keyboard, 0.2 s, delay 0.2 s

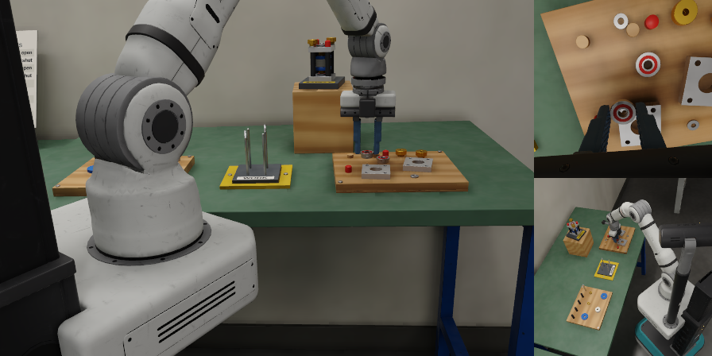R 201 316 1086, 0 100 1, 98 0 -21, 29. Base. Camera 383, -1 33 95, 100 4 0

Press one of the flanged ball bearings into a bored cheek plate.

> d2 r1 s8 x29
